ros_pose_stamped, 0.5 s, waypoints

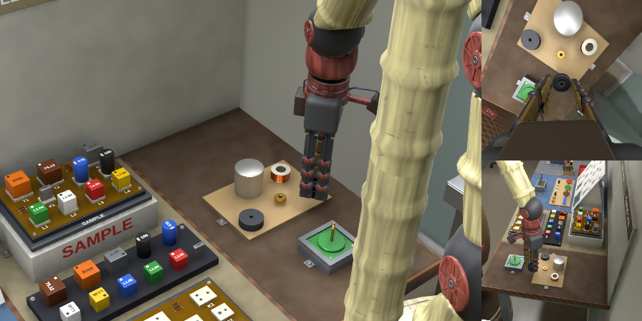R 527 -36 915, 0 0 -100, 83 -56 0, 40. Camera -397 452 1744, 74 -28 -61, -33 -94 3
pose: {position: {x: 0.5268, y: -0.0358, z: 0.9147}, orientation: {x: 0.882, y: 0.471, z: 0.001, w: 0.002}}
gripper: {position: 0.0404}

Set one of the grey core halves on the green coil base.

pose: {position: {x: 0.4361, y: -0.0213, z: 0.9477}, orientation: {x: 0.882, y: 0.471, z: -0.003, w: -0.002}}
gripper: {position: 0.0357}
